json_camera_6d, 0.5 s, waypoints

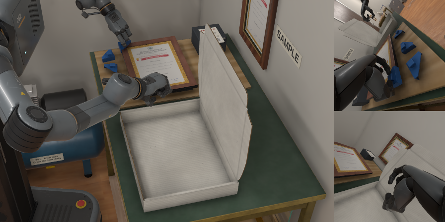R -24 -48 1626, 28 52 81, 67 -71 22, 14, tips 18 25 107, 26 67 109, 6 44 74, -13 41 67. L -174 -282 2080, 36 64 68, -46 -51 73, 6, tips 17 -30 107, 25 -61 109, 6 -45 64, -14 -43 56. Camera 2077, 0 -75 -67
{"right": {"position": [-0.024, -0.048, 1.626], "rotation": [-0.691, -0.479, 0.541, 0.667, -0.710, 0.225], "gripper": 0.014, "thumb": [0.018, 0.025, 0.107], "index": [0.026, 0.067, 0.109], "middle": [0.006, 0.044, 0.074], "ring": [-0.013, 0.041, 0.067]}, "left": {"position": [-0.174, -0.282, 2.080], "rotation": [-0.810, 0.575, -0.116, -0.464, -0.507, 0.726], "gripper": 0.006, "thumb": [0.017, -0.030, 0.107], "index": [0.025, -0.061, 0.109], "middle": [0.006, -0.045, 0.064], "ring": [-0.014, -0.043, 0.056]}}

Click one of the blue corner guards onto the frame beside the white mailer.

{"right": {"position": [-0.024, -0.048, 1.625], "rotation": [-0.691, -0.479, 0.541, 0.668, -0.710, 0.224], "gripper": 0.015, "thumb": [0.017, 0.025, 0.107], "index": [0.026, 0.067, 0.109], "middle": [0.006, 0.044, 0.075], "ring": [-0.013, 0.040, 0.067]}, "left": {"position": [-0.172, -0.264, 2.093], "rotation": [-0.810, 0.575, -0.115, -0.464, -0.508, 0.726], "gripper": 0.000, "thumb": [0.020, -0.042, 0.102], "index": [0.024, -0.049, 0.103], "middle": [0.006, -0.045, 0.064], "ring": [-0.013, -0.043, 0.056]}}
